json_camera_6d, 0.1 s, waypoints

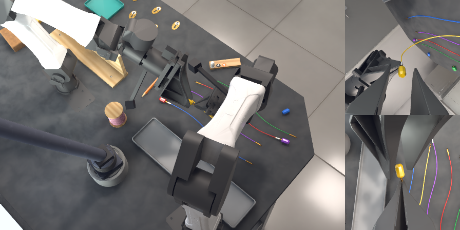R 64 -24 1061, -39 19 90, 47 -80 37, 2. L 35 -35 1071, 85 52 9, 20 -47 86, 36. Camera 1073, -9 -45 -89
{"right": {"position": [0.064, -0.024, 1.061], "rotation": [-0.791, -0.568, -0.226, 0.470, -0.801, 0.371], "gripper": 0.002}, "left": {"position": [0.035, -0.035, 1.071], "rotation": [-0.490, 0.713, 0.501, 0.200, -0.468, 0.861], "gripper": 0.036}}

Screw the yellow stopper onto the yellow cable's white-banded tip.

{"right": {"position": [0.065, -0.024, 1.061], "rotation": [-0.790, -0.572, -0.222, 0.474, -0.799, 0.370], "gripper": 0.000}, "left": {"position": [0.036, -0.036, 1.071], "rotation": [-0.514, 0.849, -0.122, -0.140, 0.057, 0.989], "gripper": 0.036}}
